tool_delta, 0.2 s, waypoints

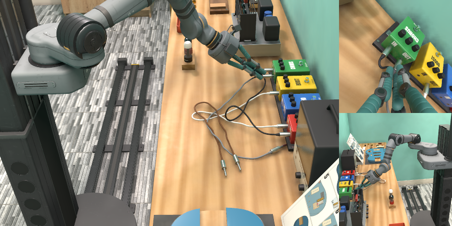R 267 841 1351, 77 64 -7, 63 -77 -7, 9. Base. Camera 884, -4 59 81, 100 6 0

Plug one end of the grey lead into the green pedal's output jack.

R501518516498500500491
